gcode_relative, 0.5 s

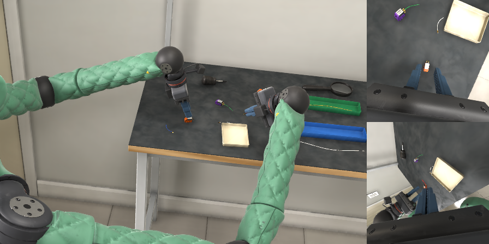R 925 -123 980, 2 75 -66, -2 -66 -75, 1. L 842 75 898, 28 -19 -94, -56 -83 0, 30. Camera -265 -1127 2112, 53 59 -61, 77 -63 7

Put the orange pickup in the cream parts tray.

T1 G91 G1 X0.0 Y-0.1 Z0.0 A0.0 B0.0 C0.0 S0.0
T2 G91 G1 X1.2 Y1.4 Z-24.7 A0.1 B0.1 C1.0 S30.5
